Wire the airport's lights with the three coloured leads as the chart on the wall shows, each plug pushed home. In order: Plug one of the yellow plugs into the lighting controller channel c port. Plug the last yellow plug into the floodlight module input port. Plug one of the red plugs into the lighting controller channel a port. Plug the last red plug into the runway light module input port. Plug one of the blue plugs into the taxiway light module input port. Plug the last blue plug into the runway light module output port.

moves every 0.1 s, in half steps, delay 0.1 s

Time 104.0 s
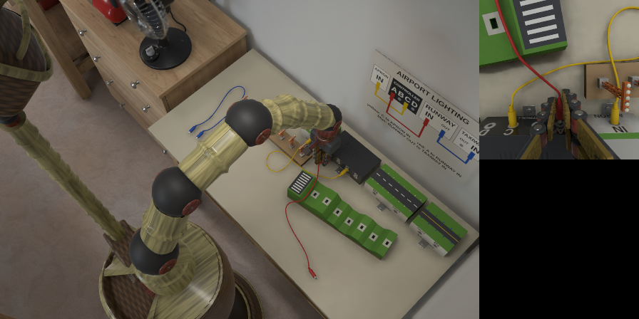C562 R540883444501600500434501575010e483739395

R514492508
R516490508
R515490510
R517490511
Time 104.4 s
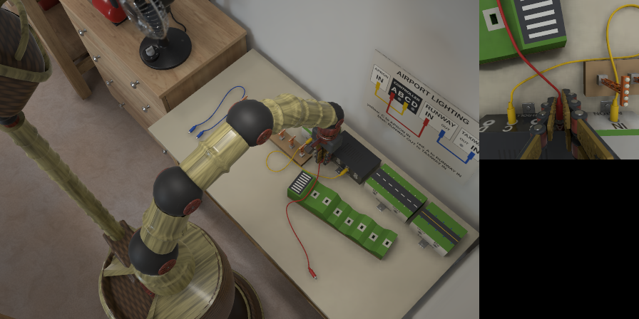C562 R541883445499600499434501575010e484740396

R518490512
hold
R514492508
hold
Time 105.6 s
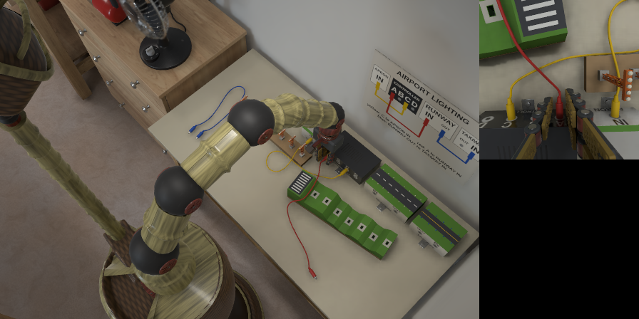C562 R542883446501600500434500575024e483740396

R498490495
R495472493
R492450485500506500500
R484430458500522500500
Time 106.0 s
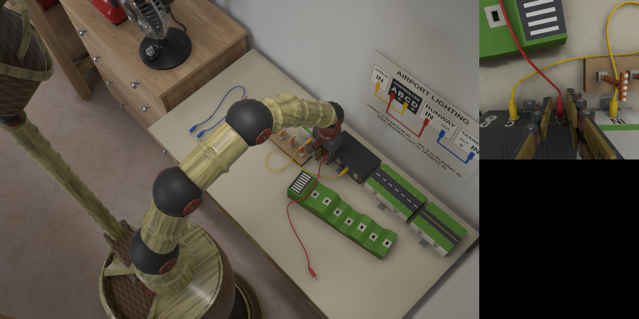C562 R541878445501600500435501576024e481736394

R478424422500542500500
R477438390500560500500
R477460370499574502500
R477482361498586504500
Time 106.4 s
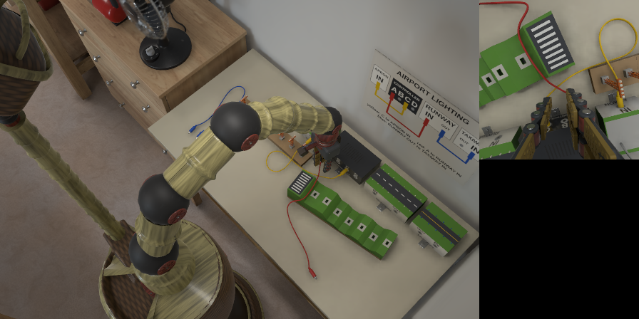C562 R537866425502600500467500594024e475723381

R479490362499594502500
R479494362499596502500
R479496362499598502500
R479500364499598502500
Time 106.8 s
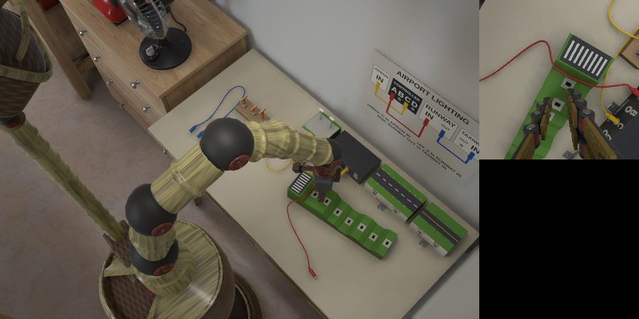C562 R533865398501600500532500595024e471716367

R479504364499598502500
R479504362497596501500
R478506359497594501500
R478510363497584501500
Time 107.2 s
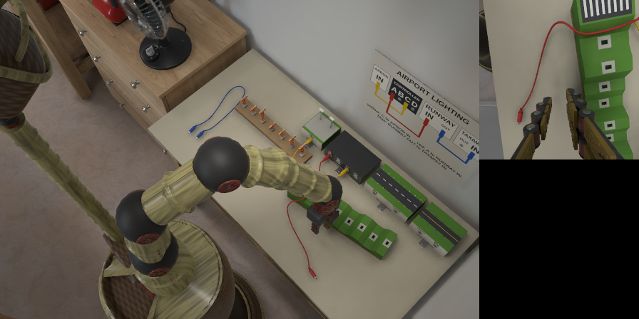C562 R530866370500600500584500555024e469713354

R480512372500572500500
R481514386498554499500
R484516403497540501500
R487520427497522501500
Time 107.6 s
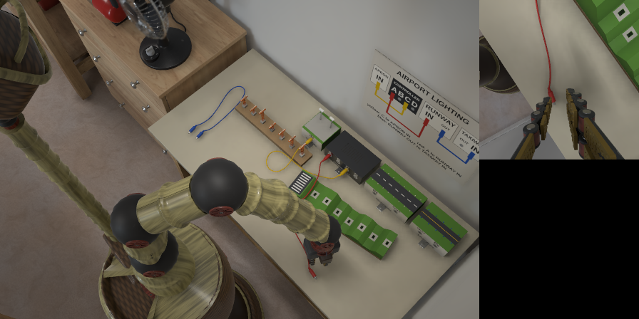C562 R527870347499600501598500517024e469713343

R492524448
R493516471
R495506488
hold
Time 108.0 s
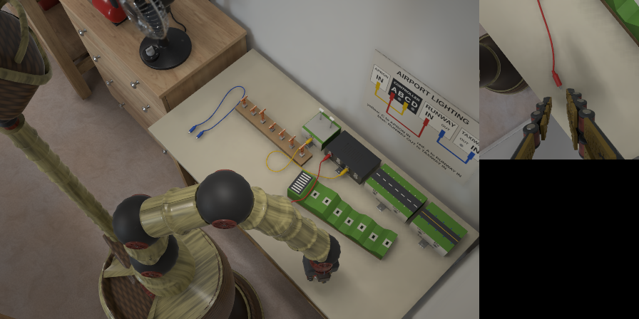C562 R526873340499600501599501514024e471715340

hold
hold
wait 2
R496496503
hold
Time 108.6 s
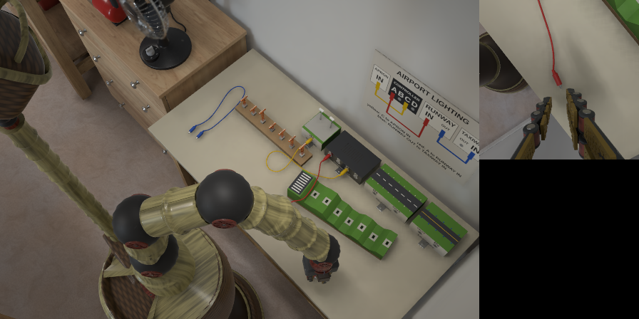C562 R526873340499600500599501514024e471715340

hold
hold
R492510519500482500500
R486522538498464499500
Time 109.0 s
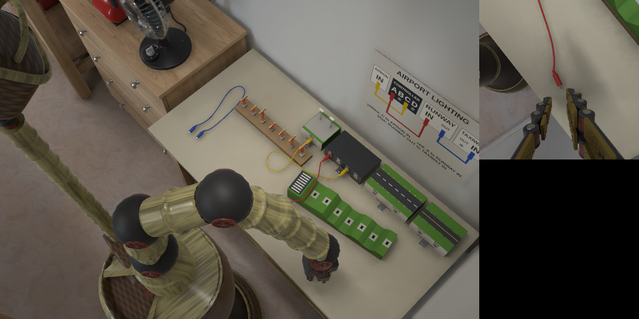C562 R526873340499600500599501514024e472715340

R482536547498450499500
R486540540501446498500
R487546525503462499500
R493544512
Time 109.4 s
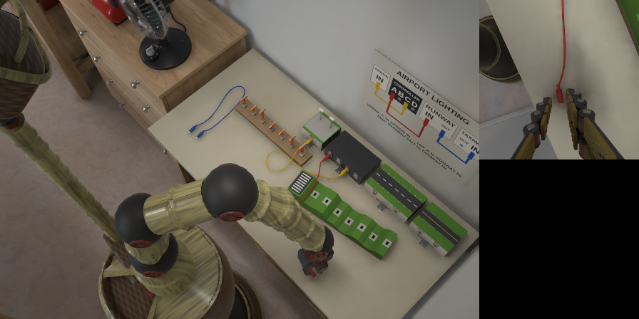C562 R523881349500600499588500547024e476720345

R495536504
R496526503
hold
hold
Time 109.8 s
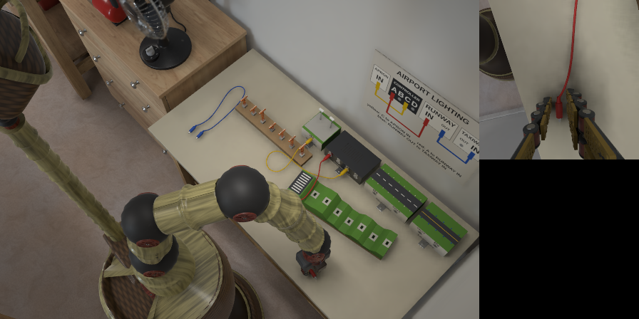C562 R523888350500600500587500549024e480724345

R497500501500500500490
R497500501500500500490
R497500501500500500490
hold
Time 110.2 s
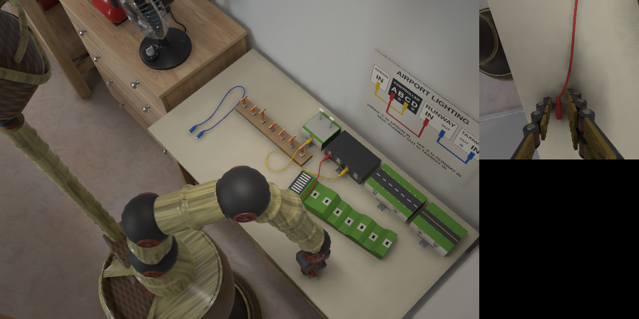C562 R523888350500600500587500549024e480724345

hold
R496500498498500499479
hold
hold
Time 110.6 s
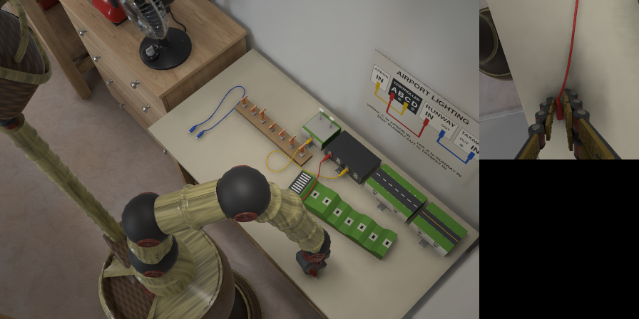C562 R523888350500600500587500549014e480724346

hold
hold
hold
hold
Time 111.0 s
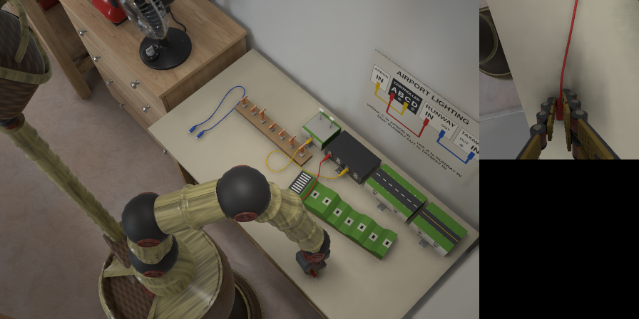C562 R523889350500600500587500549011e480724346

R497494501
R499478502
R503456506500496500500
R514430516500484500500
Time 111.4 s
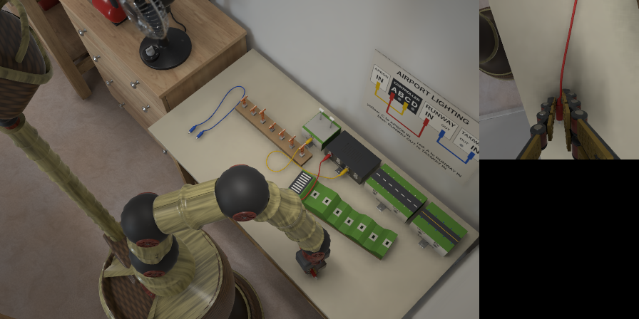C562 R523885350500600499587500550010e477721346

R525416529500470500500
R541414547500456500500
R553424558500446500500
R562436567501438503500
